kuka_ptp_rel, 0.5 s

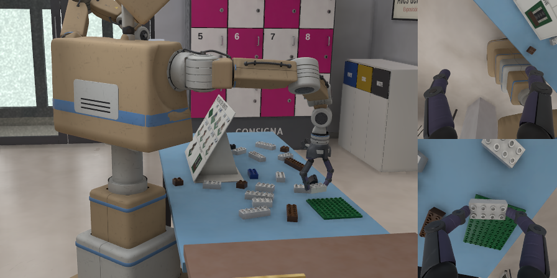R joints 92 48 -118 69 -64 11 140, 426 -463 60, -1 1 -100, 89 -46 -1, 56, tips 0 -36 146, 0 37 146. L joints 146 32 -125 129 -60 33 -88, 307 237 297, 0 0 -100, 0 -100 0, 126, tips 0 75 146, 0 -74 147. Torso joints 485. Base. Camera -1110 -1145 629, 78 58 -24, 60 -80 1

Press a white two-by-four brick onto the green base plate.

R: PTP_REL {A1 -3.12, A2 -2.94, A3 -1.37, A4 -19.04, A5 -0.32, A6 8.05, A7 0.19}
R: GRIP(41.8)
L: PTP_REL {A1 0.33, A2 0.07, A3 0.08, A4 -0.05, A5 -0.12, A6 0.36, A7 -0.08}
SET_torso({t1 -1.8})
